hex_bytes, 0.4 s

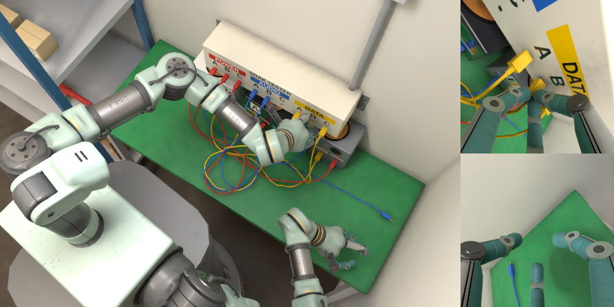R 317 1302 218, 79 57 -22, -55 82 15, 44, tips 0 -30 147, 26 15 146, -26 15 146. L 177 1141 542, 51 67 54, 33 -73 60, 6, tips 0 4 144, 9 -13 149, -9 -10 149. Base. Camera 1372, -3 93 38, 100 3 0

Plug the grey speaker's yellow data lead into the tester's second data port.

7EC804811800800800AFE8008008008008008008008008007F27C97D78317F2811D6F8008C781A8F175E8306FD77583380A800802
